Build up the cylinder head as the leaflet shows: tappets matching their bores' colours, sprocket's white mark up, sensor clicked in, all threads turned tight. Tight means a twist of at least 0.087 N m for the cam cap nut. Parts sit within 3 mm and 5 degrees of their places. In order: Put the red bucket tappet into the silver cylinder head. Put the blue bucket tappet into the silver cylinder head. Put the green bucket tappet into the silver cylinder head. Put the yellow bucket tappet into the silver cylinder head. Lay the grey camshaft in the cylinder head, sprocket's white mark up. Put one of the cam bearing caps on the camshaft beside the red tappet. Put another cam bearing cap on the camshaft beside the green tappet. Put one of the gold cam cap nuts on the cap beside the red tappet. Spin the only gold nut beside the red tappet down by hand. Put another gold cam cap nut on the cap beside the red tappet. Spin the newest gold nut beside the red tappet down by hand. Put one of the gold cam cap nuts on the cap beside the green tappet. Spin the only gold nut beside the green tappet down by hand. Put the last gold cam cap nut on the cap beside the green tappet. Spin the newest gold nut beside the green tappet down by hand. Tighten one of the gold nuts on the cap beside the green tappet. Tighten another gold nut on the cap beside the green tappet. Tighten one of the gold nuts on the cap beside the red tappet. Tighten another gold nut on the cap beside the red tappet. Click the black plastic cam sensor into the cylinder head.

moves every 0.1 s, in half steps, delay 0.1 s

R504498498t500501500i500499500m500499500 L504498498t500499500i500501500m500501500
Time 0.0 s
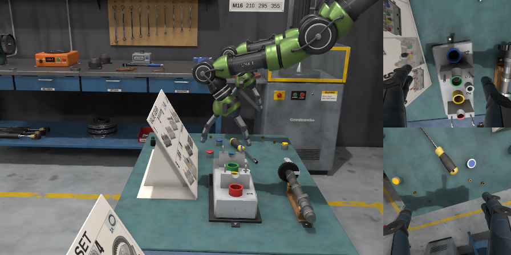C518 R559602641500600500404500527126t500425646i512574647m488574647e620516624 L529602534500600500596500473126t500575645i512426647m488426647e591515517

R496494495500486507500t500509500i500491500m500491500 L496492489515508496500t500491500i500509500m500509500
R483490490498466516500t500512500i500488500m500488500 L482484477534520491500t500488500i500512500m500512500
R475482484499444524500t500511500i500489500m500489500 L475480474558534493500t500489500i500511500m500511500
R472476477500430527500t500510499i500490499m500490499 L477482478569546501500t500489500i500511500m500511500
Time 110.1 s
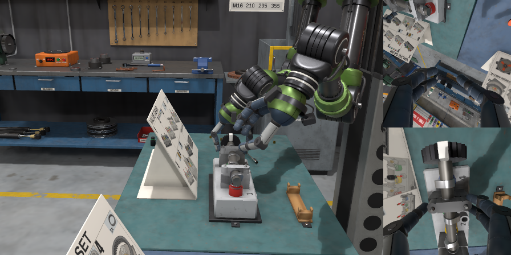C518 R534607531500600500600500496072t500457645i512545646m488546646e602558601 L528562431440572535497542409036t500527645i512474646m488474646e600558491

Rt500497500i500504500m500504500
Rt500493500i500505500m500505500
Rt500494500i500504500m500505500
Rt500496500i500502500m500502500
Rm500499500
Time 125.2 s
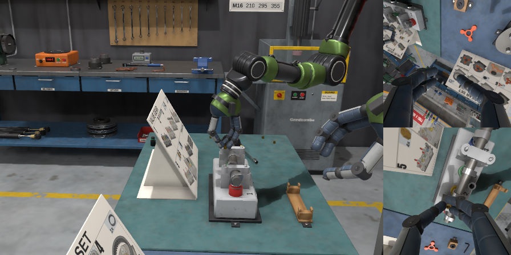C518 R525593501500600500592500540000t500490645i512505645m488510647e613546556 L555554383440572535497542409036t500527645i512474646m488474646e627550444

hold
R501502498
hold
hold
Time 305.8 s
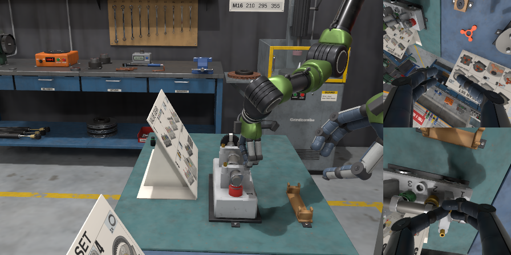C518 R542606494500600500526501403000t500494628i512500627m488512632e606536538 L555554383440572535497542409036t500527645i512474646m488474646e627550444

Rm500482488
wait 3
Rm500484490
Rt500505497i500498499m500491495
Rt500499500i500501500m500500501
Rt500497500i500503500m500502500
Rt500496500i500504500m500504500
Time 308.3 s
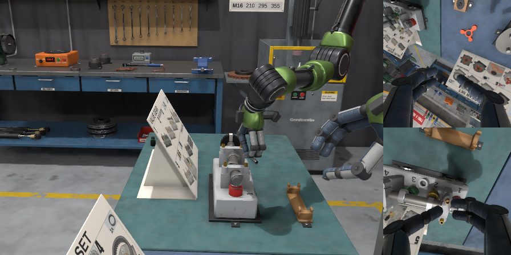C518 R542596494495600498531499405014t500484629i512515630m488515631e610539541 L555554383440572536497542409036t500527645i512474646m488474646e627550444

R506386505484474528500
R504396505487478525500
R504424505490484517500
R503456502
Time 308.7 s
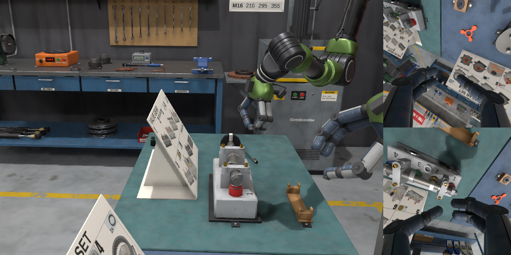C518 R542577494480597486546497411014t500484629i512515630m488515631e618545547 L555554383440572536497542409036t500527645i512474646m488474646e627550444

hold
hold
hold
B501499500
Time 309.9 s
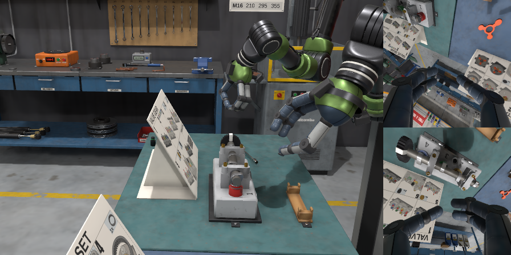C518 R528571520476596483549497413014t500484629i512515630m488515631e607546571 L541553409440572535497542409036t500527645i512474646m488474646e615551467

B530450501
B526457501
B521466500
B514477500
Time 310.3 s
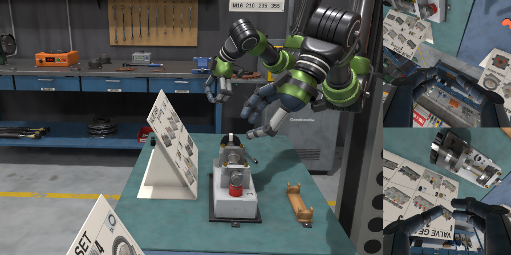C518 R517571540476596483550497413014t500484629i512515630m488515631e595546592 L530554429440572535497542409036t500527645i512474646m488474646e603550487

B507489500
hold
hold
hold
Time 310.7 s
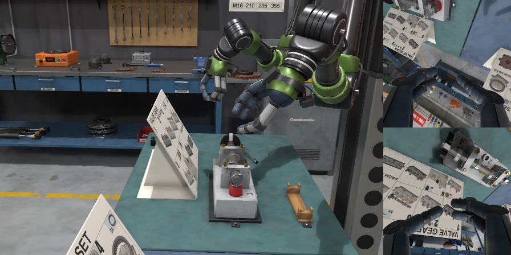C518 R515571544476596483550497413014t500484629i512515630m488515631e591546599 L528553434440572535497542409036t500527645i512474646m488474646e600550494

hold
hold
hold
hold
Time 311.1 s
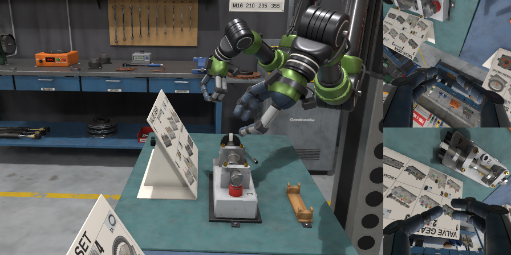C518 R514571544476596483550497413014t500484629i512515630m488515631e591546598 L528554433440572535497542409036t500527645i512474646m488474646e600550494

hold
hold
hold
hold
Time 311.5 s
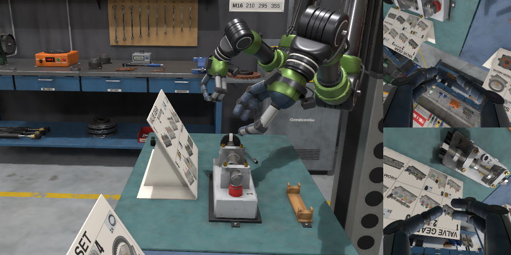C518 R515571543476596483550497413014t500484629i512515630m488515631e591546599 L528554433440572535497542409036t500527645i512474646m488474646e600550494

hold
R502506504e498506499 L502504504e498506499
R503518502e498518499 L503518502e498520499
R504536501e498536499 L503536502e498536499
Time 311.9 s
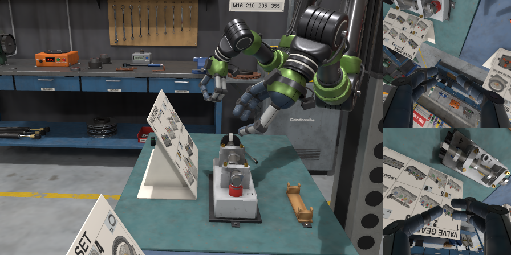C518 R515572544476596483550497413014t500484629i512515630m488515631e591546599 L528554433440572535497542409036t500527645i512474646m488474646e600551494

R503552500e500548500 L502552501e500548500
R502560501e500552500 L502560501e500554503
R500560503e500552500 L502560501e500554503
R502556504e500552500 L503554502e502552501
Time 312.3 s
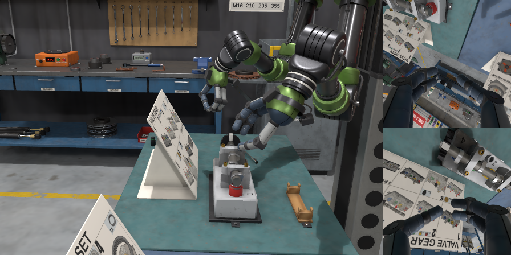C518 R515581543476596483550497413014t500484629i512515630m488515631e591553599 L528564433440572535497542409036t500527645i512474646m488474646e600558494

R503552502e500550500 L503550502e500552500
R503548502e498550499 L503546502e498550499
R502546501e497550498 L503546502e498550499
R502542501e497550498 L503544502e498550496
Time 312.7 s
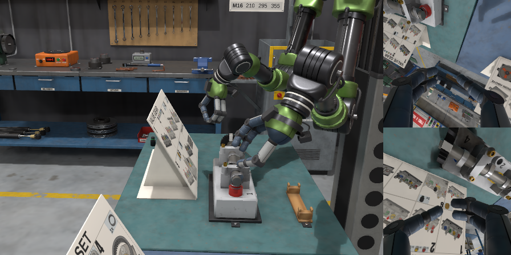C518 R515591544476596483550497413014t500484629i512515630m488515631e592562599 L528573433440572535497542409036t500527645i512474646m488474646e600567494

R502532501e496546495 L502534501e495546494
hold
hold
hold
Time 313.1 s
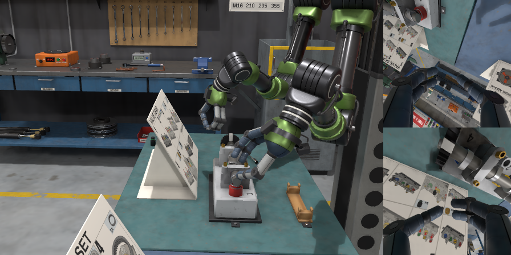C518 R515596543476596483550497413014t500484629i512515630m488515631e591570599 L528579433440572535497542409036t500527645i512474646m488474646e600575494

hold
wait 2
Rt500499501i500501501
Rt500491508i500508507m500508507
Rt500472517i500527516m500527516
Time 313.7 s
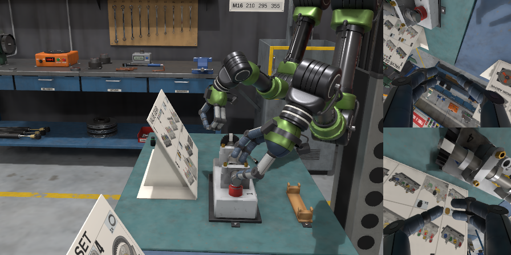C518 R515596543476596483550497413014t500484629i512515631m488515631e591570598 L528578433440572535497542409036t500527645i512474646m488474646e600575494

Rt500453517i500544517m500544517
Rt500451509i500550509m500550509
Rm500535501
Rt500483497i500519497m500519497
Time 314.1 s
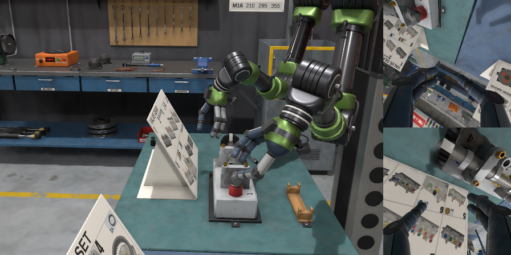C518 R515596543476596483550497413096t500442648i512555649m488555649e591570598 L528578433440572535497542409036t500527645i512474646m488474646e600575494

Rm500507498
hold
R499496502497502500500t500504500i500495500m500495500
R482484497488510506500t500512500i500488500m500488500
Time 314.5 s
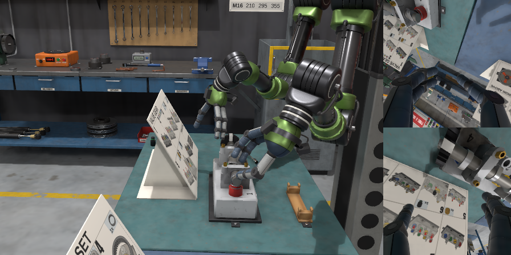C518 R515596543476596483550497413126t500426645i512573646m488574646e591570598 L528578433440572535497542409036t500527645i512474646m488474646e600575494

R466472492479518512500t500512500i500488500m500488500
R454462488472524514500t500511500i500489500m500489500
R450458490471524516500t500511500i500489500m500489500
R447454491468526516500t500511500i500488500m500489500
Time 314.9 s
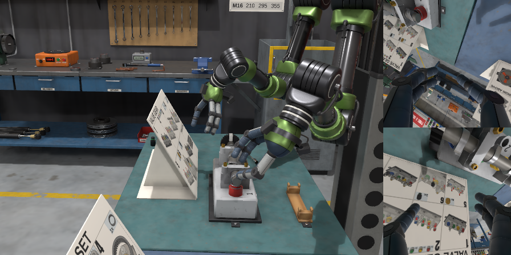C518 R508591542468591475541489409103t500439646i512559647m488559647e589570598 L528578433440572535497542409036t500527645i512474646m488474646e600575494

R449452492467526518500t500511500i500489500m500489500
R448450496467528518500t500510500i500489500m500489500
R448450499468528516500t500511500i500488500m500489500
R447448501467528515500t500511500i500488500m500489500
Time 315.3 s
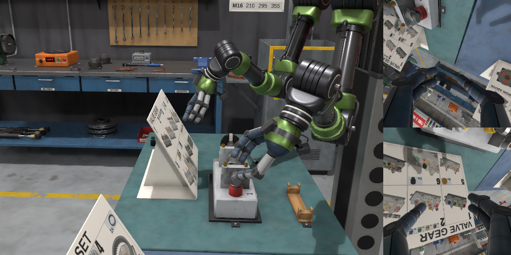C518 R499583540455581464528474407077t500452646i512546647m488546647e586569598 L528578433440572535497542409036t500527645i512474646m488474646e600575494

R447446501467528515500t500511500i500488500m500488500
R449444505467528515500t500511500i500488500m500488500
R451444509467528515500t500501500i500499500m500499500
R450442513467528515500t500509498i500493499m500494499
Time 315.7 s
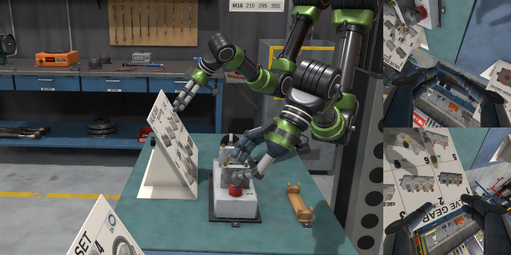C518 R489573540441569458515458411051t500465646i512532647m488533647e583567598 L528579433440572535497542409036t500527645i512474646m488474646e600575494

R450442513465528514500t500505500i500496500m500495500
R453442517465528514500t500509498i500493499m500493499
R453444520466528512500t500517496i500486497m500486497
R455444524466528512500t500504499i500497499m500497499
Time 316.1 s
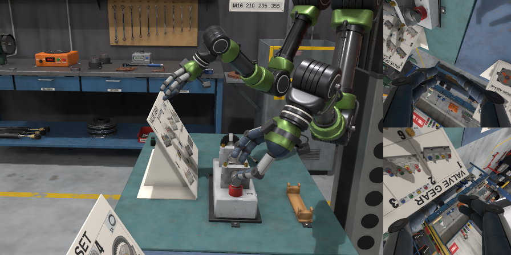C518 R479563542429555456504441420039t500472645i512527646m488528646e579566598 L528578433440572535497542409036t500527645i512474646m488474646e600575494

R455444527466528512500t500497502i500503501m500502501
R460444528466528512500t500491503
R459446532464528511500
R461448533466528509500
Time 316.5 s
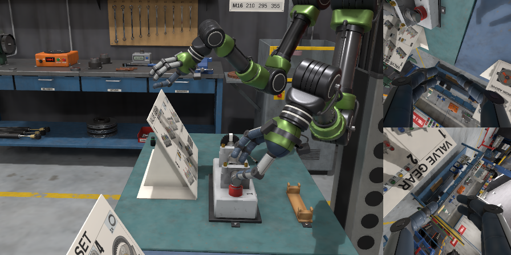C518 R471553546418541459496425433038t500472646i512527647m488527647e576564599 L528579433440572535497542409036t500527645i512474646m488474646e600575494

R461450536466528509500t500499500
R463450537464528508500
R462452541461530509500
R457448555454536508500
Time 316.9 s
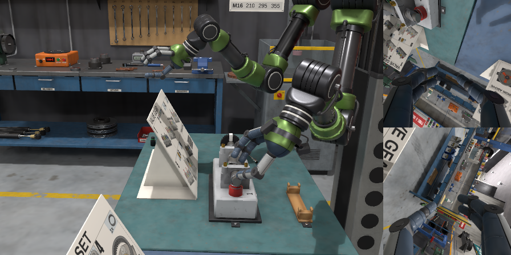C518 R463544552410528467490413452040t500471646i512528647m488528647e573563600 L528579433440572535497542409036t500527645i512474646m488474646e600575494

R452444569448544509500
R449448579442548507500
R450456585438550506500 L502498504
R455472588438548504500
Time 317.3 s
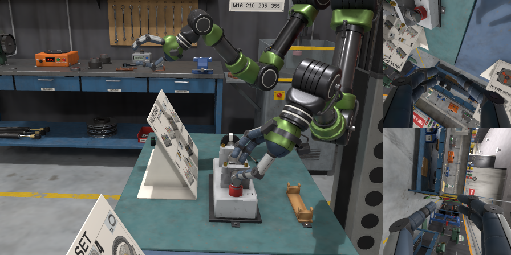C518 R454535564402516485486402485040t500471646i512528647m488528647e568561602 L528578433440572535497542409036t500527645i512474646m488474646e600575494

R458484591439550502500
R462502591440550498500
R465516591439550495500
R471532590440550490500
